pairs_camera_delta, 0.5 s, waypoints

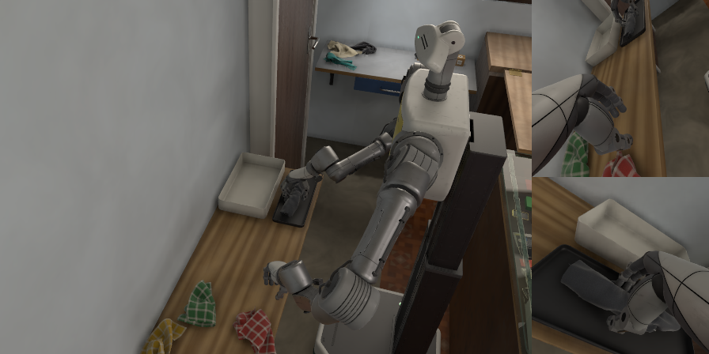R 120 81 1952, -1 82 58, -95 -20 26, 54, tips 13 16 134, 25 86 135, 7 86 135, -11 87 131. L 35 363 1541, -18 76 62, 23 64 -73, 39, tips 14 -23 134, 25 -79 135, 7 -79 135, -12 -79 131. Base. Camera 1371, 1 -75 -66

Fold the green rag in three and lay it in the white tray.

R: position x=+19 y=-63 z=-84 rotation rx=+2.0 ry=-0.6 rz=+0.3 thumb thumb_x=+0 thumb_y=+0 thumb_z=+0 index index_x=+0 index_y=+1 index_z=+0 middle middle_x=+0 middle_y=+0 middle_z=+0 ring ring_x=+0 ring_y=+0 ring_z=+0 | L: position x=+0 y=+0 z=+0 thumb thumb_x=+0 thumb_y=+0 thumb_z=+0 middle middle_x=+0 middle_y=+1 middle_z=+0 | base forward=+0 left=+0 turn_left=+0.0
